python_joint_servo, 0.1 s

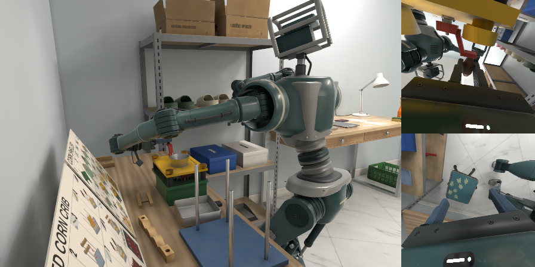R joints 111 32 -106 105 -74 81 144, 433 -105 191, 0 -1 -100, -97 -26 0, 94. L joints 75 65 -99 57 -2 109 66, 422 359 193, -22 -98 -1, 98 -22 0, 23. Torso joints 373. Base. Camera -488 947 455, 74 -63 -22, -65 -76 -2
right.servo_j([1.932, 0.553, -1.852, 1.825, -1.299, 1.420, 2.517])
right.gripper.move(0.094)
left.servo_j([1.312, 1.126, -1.731, 0.993, -0.028, 1.910, 1.154])
left.gripper.move(0.023)
torso.move(0.373)
base.move(0.000, 0.000, 0.000)

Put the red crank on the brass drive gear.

left.servo_j([1.301, 1.119, -1.731, 0.982, -0.029, 1.912, 1.142])
left.gripper.move(0.037)
